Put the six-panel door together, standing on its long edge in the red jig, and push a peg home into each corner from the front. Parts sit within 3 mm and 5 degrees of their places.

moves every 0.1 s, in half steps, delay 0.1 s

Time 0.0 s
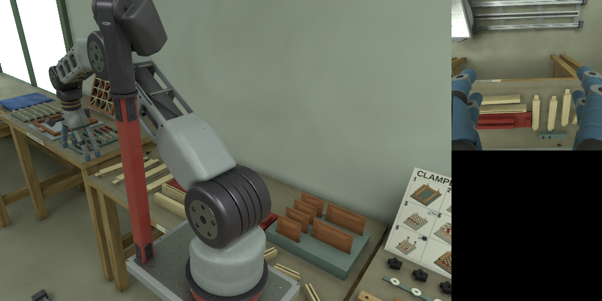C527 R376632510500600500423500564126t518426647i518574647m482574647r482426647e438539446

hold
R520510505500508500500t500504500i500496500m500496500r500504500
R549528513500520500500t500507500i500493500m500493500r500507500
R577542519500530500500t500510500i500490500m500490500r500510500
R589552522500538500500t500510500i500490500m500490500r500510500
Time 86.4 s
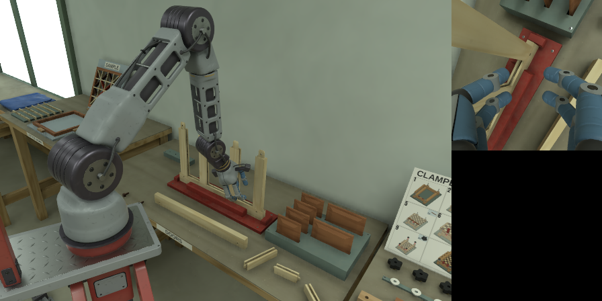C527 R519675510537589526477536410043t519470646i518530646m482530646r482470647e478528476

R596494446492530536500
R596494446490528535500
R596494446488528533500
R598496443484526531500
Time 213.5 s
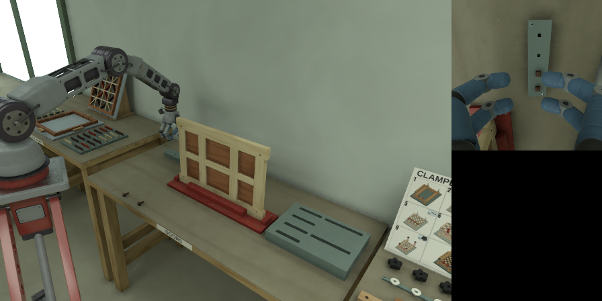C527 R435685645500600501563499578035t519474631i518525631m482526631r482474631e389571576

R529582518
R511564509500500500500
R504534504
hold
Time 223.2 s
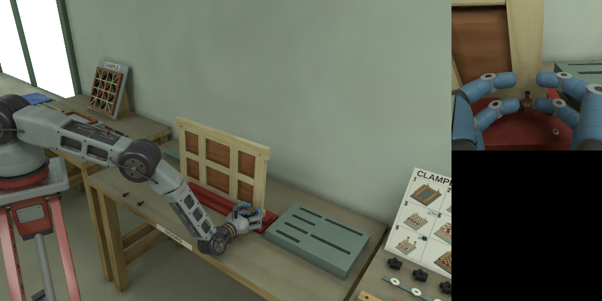C527 R528702517564503577577500436021t519482630i518518630m482518631r482481631e436620475

R493500487477500518500r500501499
R496498494483500513500r500503499
R498500498492500505500
R500502500498500502500
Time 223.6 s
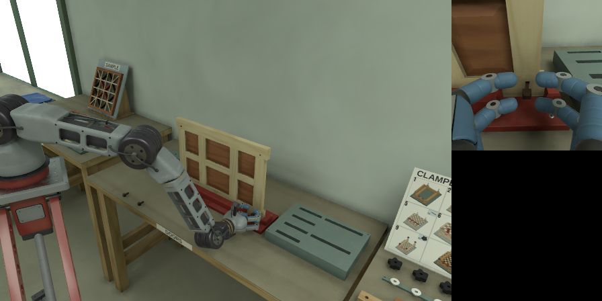C527 R527702514563518575577500436020t519482630i518518630m482518631r482481631e438610475

hold
Rt500501500i500499500m500499500r500501500
Rt500505500i500495500m500495500r500505500
hold
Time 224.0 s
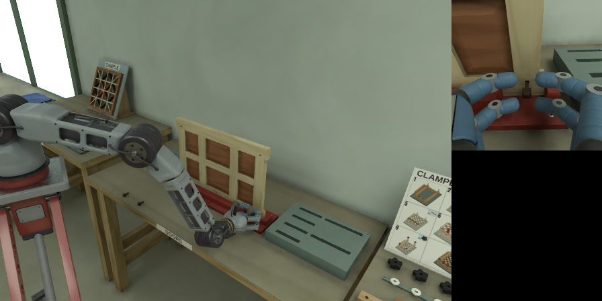C527 R527702514563519575577500436017t519484631i518517630m482516631r482483631e438610475

R500502502t500504500i500495500m500495500r500505500
Rt500503500i500495500m500495500r500505500
Rt500503500i500495500m500495500r500505500
Rt500503500i500495500m500495500r500505500
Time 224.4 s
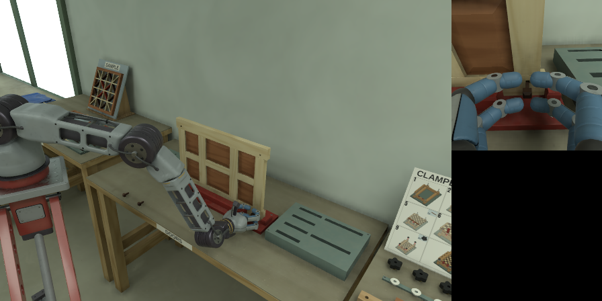C527 R527703515563519575577500436007t519488631i518511630m482511631r482489631e438611475

R506500506t500504500i500495500m500495500r500505500
R515498517t500504500i500495500m500495500r500505500
R518498523t500504500
R520498525t500500499i500499500m500499500r500501500
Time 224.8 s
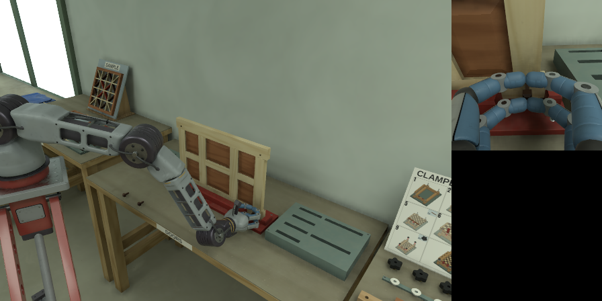C527 R528703516563519575577500436000t519492631i518506631m482506631r482493631e438611476

R522500528t500502498i500496498m500496498r500504498
R522500526
R517498519t500504498i500494496m500493497r500507497
R511496515t500502499i500497498m500496500r500504500
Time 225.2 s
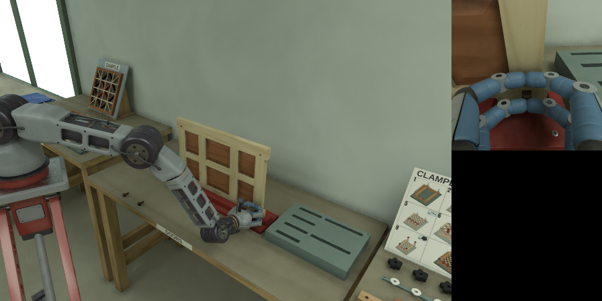C527 R531703519563520575577500436000t519492630i518505631m482505628r482493628e438613478

R504496506m500497501
R496498496r500504501
R491498489m500497500
R487498485m500497499r500503499
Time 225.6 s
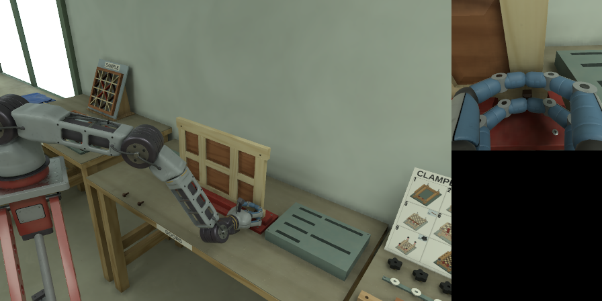C527 R531703519563519575577500436000t519493630i518505630m482506630r482494630e438613478

R489498487t500501499
hold
hold
hold
Rm500497498
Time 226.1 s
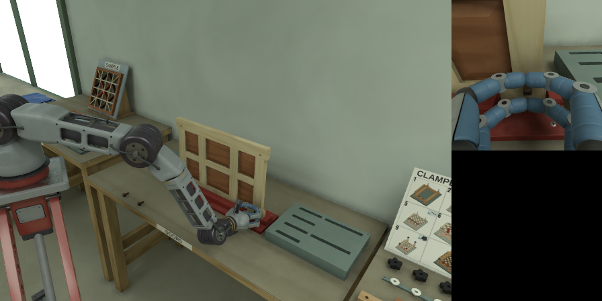C527 R529702517563519575577500436000t519492630i518505630m482506630r482494631e438612477

Rt500500499i500499499m500499499r500501499
Rt500493501i500508500m500508500r500493500
R500500498t500485501i500518501m500517501r500483501
Rt500483502i500520501m500520501r500480501
Rm500514500r500485500
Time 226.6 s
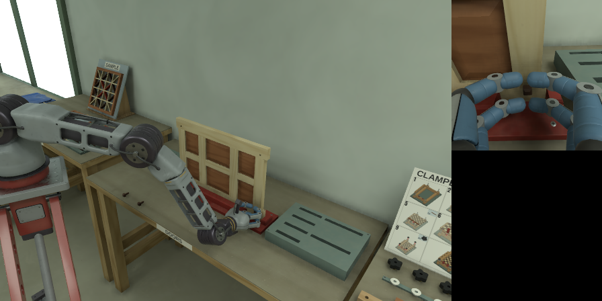C527 R529702517563519575577500436018t519482631i518516631m482516631r482484631e438612476

Rr500493499
hold
hold
Rt500501498m500499500r500501500
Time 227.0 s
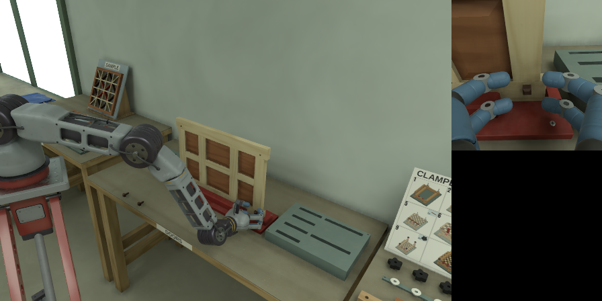C527 R529702517563519575577500436037t519474632i518526631m482527631r482473630e438612476

Rm500499500
R492498493
R478490476
R456486473492500495500
R428490493479498487500
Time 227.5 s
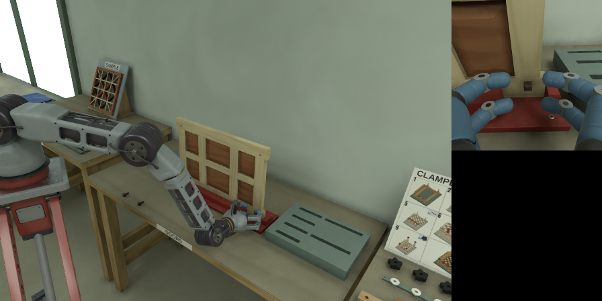C527 R524701513563520575576498436036t519474630i518526631m482526631r482474630e438606474

R410498522465496482500
R409504544453494479500
R414506554447490478500
R416506556445484478500
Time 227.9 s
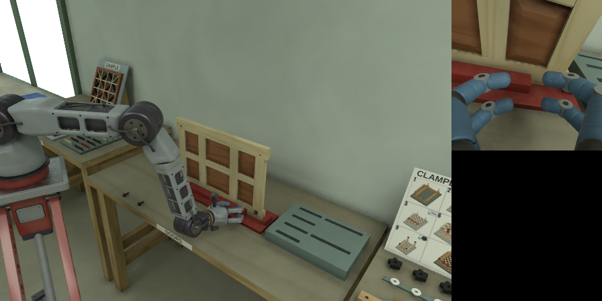C527 R506701520565533569576467444036t519474630i518526631m482526631r482474630e439590480

R416502550445480480500
R415498546447478482500
R413494542449476485500
R409490540449472486500
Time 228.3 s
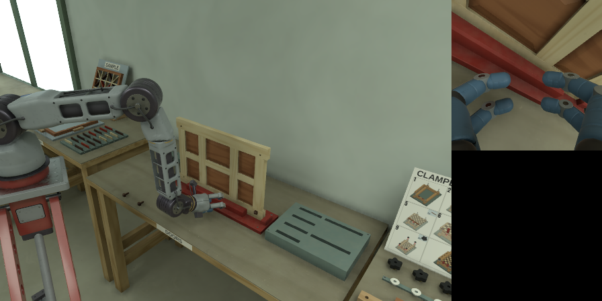C527 R490702529561548563576443469036t519474630i518526631m482526631r482474630e438580489

R405486538451468487500
R399482535453466487500
R400482531455464489500
R402482529457460489500
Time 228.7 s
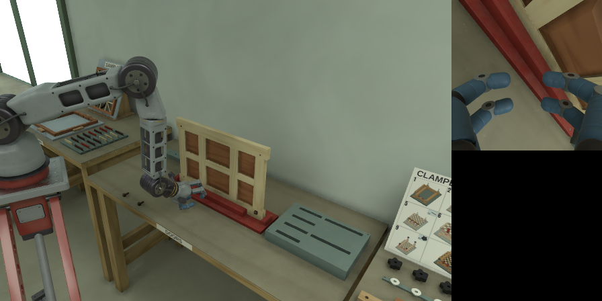C527 R466699538552566555571432515036t519474630i518526631m482526631r482474630e433563503

R408484528457458491500
R410486528459458491500
R414490526460456491500
R418492525462454493500
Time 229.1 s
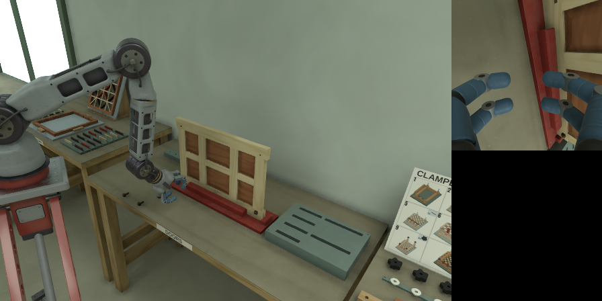C527 R447696543541578547556438555036t519474630i518526631m482526631r482474630e427553515

R422494525464452494500
R424498523464452494500
R426502521466452496500
R428502521468450498500
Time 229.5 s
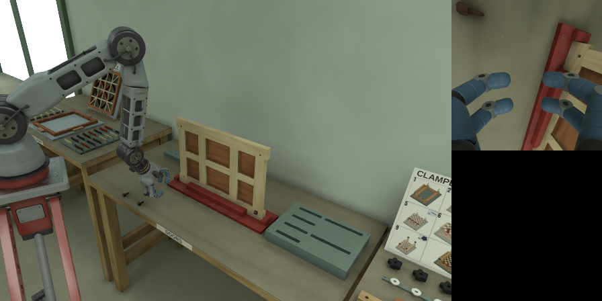C527 R430696548530588538529454584036t519474630i518526631m482526631r482474630e419547528

R428504521470450498500
R430506521470448498500
R433506519472448498500
R435508518474446500500
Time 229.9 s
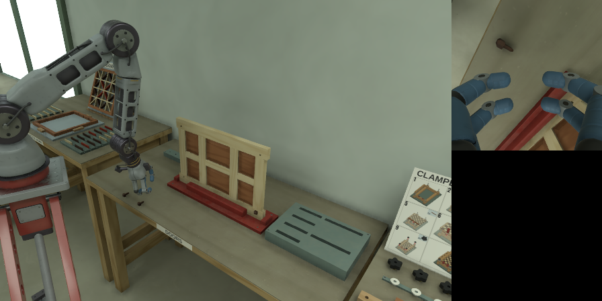C527 R417697551520594528498472596036t519474630i518526631m482526631r482474630e413544537

R435510520474446502500
R435510520476446502500
R435510520476446502500
R435510518478446504500
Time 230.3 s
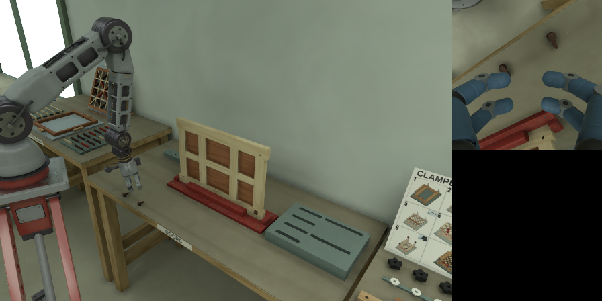C527 R401699555509599515456491589036t519474630i518526631m482526631r482474630e401543552

R435512520480444507500
R435514518479444509500
R443522516481454507500
R465538510490472505500
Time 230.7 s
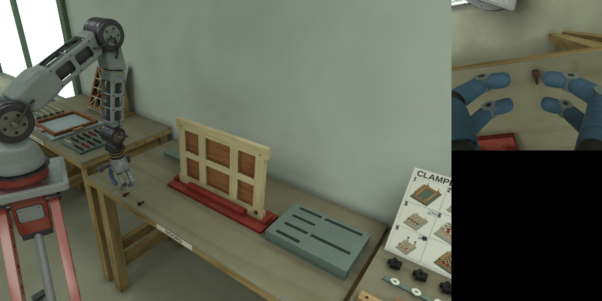C527 R387703559501600502426500567036t519474630i518526631m482526631r482474630e390546563

R486542503496488504500
R498524500
hold
hold
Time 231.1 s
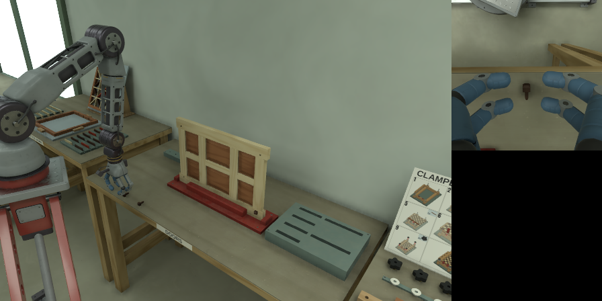C527 R385708559500600500422500563036t519474630i518526631m482526631r482474630e390551567

R500500500
R500508500t500502500i500496499m500497500r500503500
R500522500t500504500i500494499m500495500r500505500
R500536500m500495500
R500544500t500503500i500495500m500495500r500505500
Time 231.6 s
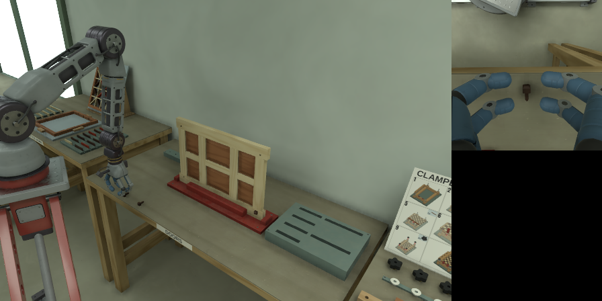C527 R385711559499600500422500563029t519477630i518522630m482523631r482477630e392555568

R500540500t500502500i500495500m500495500r500505500
R500528500t500503500i500495500m500495500r500505500
R502514500t500503500i500495500m500495500r500505500
R500506500t500504500i500495500m500495500r500505500
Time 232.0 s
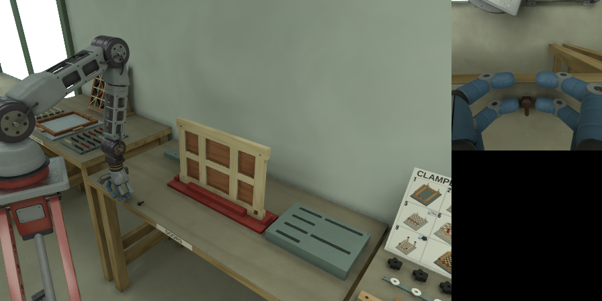C527 R385718560499600500422500563022t519480630i518517630m482518631r482482630e393561570

Rt500504500i500495500m500495500r500505500
Rt500504500i500495500m500495500r500505500
Rt500504500i500495500m500501500r500499500
Rt500504500i500495500m500501500r500499500
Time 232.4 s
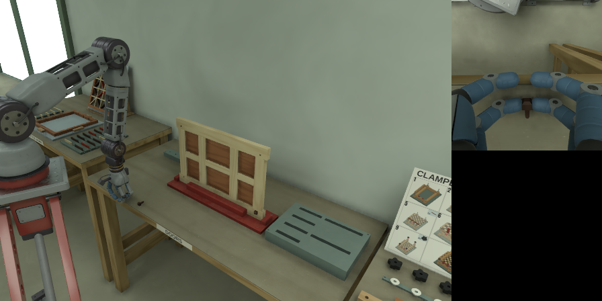C527 R385718560500600500422500563010t519485630i518511630m482513631r482487631e393562570

Rt500504500i500495500
Rt500504500i500495500
Rt500504500
Rt500504500
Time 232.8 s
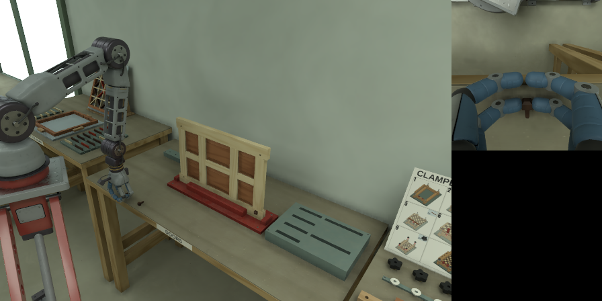C527 R385719560500600500422500563001t519489630i518506631m482514631r482486631e393562570

Rt500504500
Rt500504500
Rt500500499i500498498m500498499r500502499
R500484500t500501498i500496497m500496498r500503498
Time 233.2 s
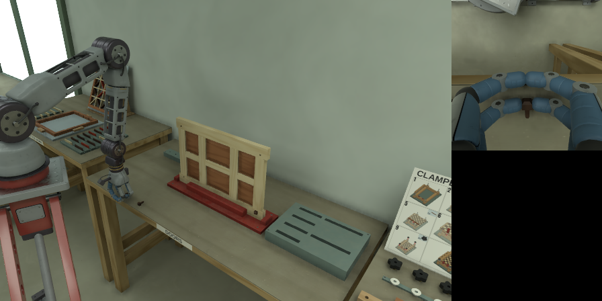C527 R385719560500600500422500563000t519493631i518506631m482514631r482486631e393562570

R502450500
R518432503498496500500i500495498r500504499
R553444514496492502500m500497499
R585470522496492502500
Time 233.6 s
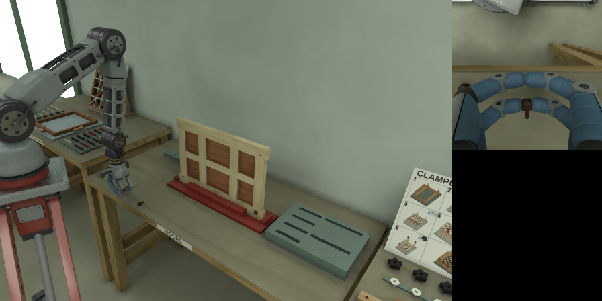C527 R390708561499600499420500561000t519492630i518504630m482513630r482487630e393550564

R603492525502498498500r500503499
R609502525509504491500
R611500522513510485500
R611494518513512485500
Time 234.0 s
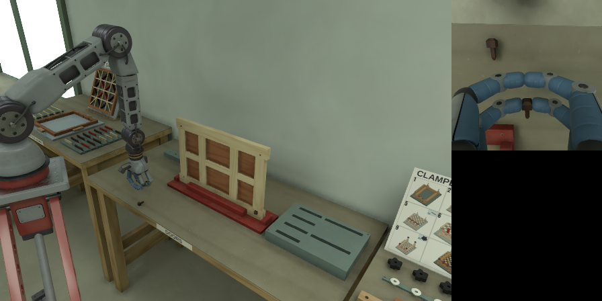C527 R413706566505600504422501562000t519492630i518504631m482513630r482487630e402550556

R611490516509508491500i500497498
R609492517504502496500
R603500525504498500500t500501499
R586514532504496502500
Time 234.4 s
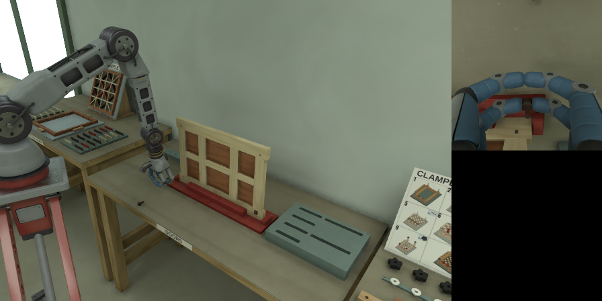C527 R436705570508599508423501564000t519492630i518504630m482513630r482487630e410552549

R560526536502498502500
R532526530
R513514517
Ri500498499
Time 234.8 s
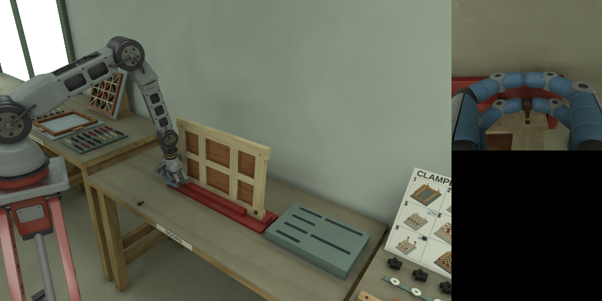C527 R445710576507599509423500564000t519491630i518504630m482513630r482487630e413559550

hold
hold
R504500506
R509500513i500498498
R511500515
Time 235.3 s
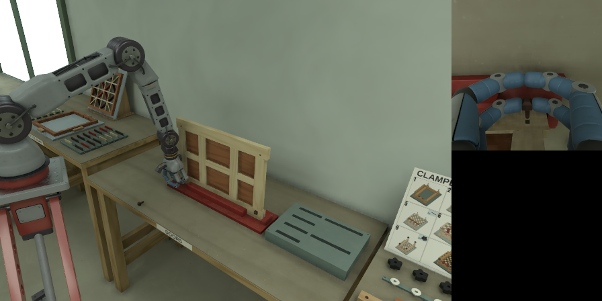C527 R445709576507599509423500564000t519491630i518504630m482513630r482487630e412559550

R509500511
R506500506
hold
hold
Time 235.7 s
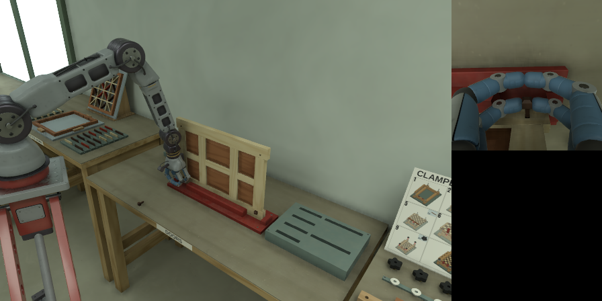C527 R447710578507599509423500564000t519491630i518504630m482513630r482487630e412560550

Rt500500499i500499499m500498499r500502499
Rt500496500i500506500m500501499r500499499
Rt500491500i500513500m500504500r500496500
Rt500491501i500514501m500505500r500495500
hold
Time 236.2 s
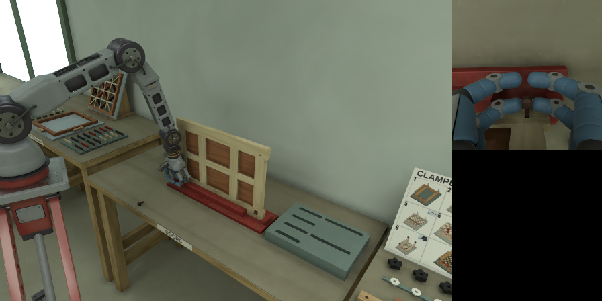C527 R447709579507599509423500564011t519485630i518512630m482515630r482485630e412560550

hold
Ri500501500
Rt500501500
Ri500499500
hold
R493500491500500498500
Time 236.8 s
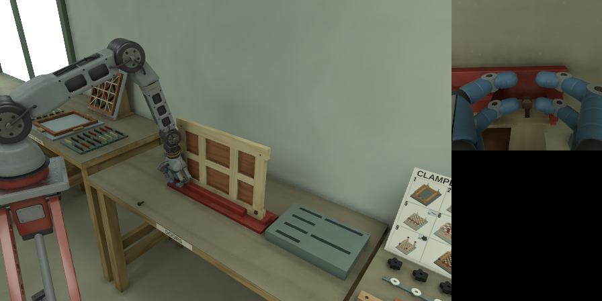C527 R447709578507599509423500564020t519482631i518518631m482518630r482482630e412560550

R483500481
R481500479503498492500
R489502485507496482500
R497502492511498481500
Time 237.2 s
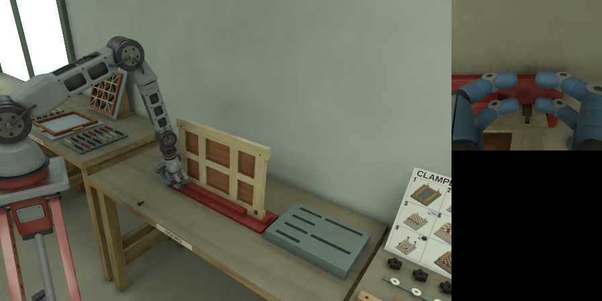C527 R444710575514598511422504563020t519482631i518518631m482518630r482482630e412558550

R500502496515500487500
R498502500518500495500
R496502500518502499500
hold
